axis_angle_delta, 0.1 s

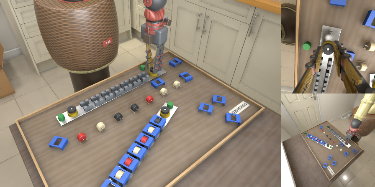R 490 -18 56, 0 0 -100, 100 -1 0, 28. Base. Camera 940 -641 599, -48 57 -67, 78 63 -2

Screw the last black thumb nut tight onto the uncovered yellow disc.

position: 0.0 0.0 0.1; rotation: 0.00 0.00 -1.00 29.5; gripper: 1.8
base: 0.0 0.0 0.0
